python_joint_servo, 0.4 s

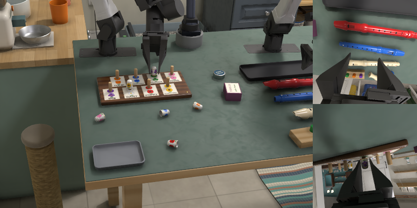R joints 63 -23 155 20 140 54, 255 -156 33, 82 -8 -57, 9 100 0, 25. L joints 0 26 76 80 88 -1, 396 295 112, -2 -4 -100, 1 100 -4, 75. Camera 1392 -286 678, -82 10 -56, 10 99 3
right.servo_j([1.093, -0.406, 2.702, 0.345, 2.441, 0.950])
right.gripper.move(0.025)
left.servo_j([-0.005, 0.446, 1.319, 1.400, 1.528, -0.019])
left.gripper.move(0.075)

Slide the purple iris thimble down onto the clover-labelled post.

right.servo_j([1.097, -0.441, 2.660, 0.436, 2.452, 0.961])
right.gripper.move(0.028)
